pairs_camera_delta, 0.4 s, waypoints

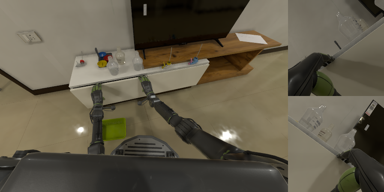R -21 -97 828, -29 -26 92, -23 -92 -33, 96, tips 15 -12 123, 21 109 123, 3 112 125, -13 109 121, -28 104 102. L -338 -29 785, -19 -28 94, 14 94 31, 96, tips 15 12 123, 21 -112 121, 4 -115 124, -13 -111 120, -28 -104 102. Base. Camera 973, 0 -57 -82

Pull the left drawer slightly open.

R: position x=+6 y=+23 z=-7 rotation rx=-4.3 ry=+0.9 rz=-1.3 grip=-15 thumb thumb_x=+0 thumb_y=+0 thumb_z=+0 index index_x=+0 index_y=-25 index_z=+6 middle middle_x=+1 middle_y=-25 middle_z=+2 ring ring_x=+1 ring_y=-15 ring_z=+3 little little_x=+0 little_y=+0 little_z=+0 | L: position x=+5 y=+17 z=-10 rotation rx=-3.6 ry=+0.9 rz=-0.8 grip=-8 thumb thumb_x=+0 thumb_y=+0 thumb_z=+0 index index_x=+0 index_y=+25 index_z=+8 middle middle_x=+1 middle_y=+22 middle_z=+3 ring ring_x=+1 ring_y=+20 ring_z=+4 little little_x=+0 little_y=+0 little_z=+0 | base forward=-1 left=+0 turn_left=+0.0
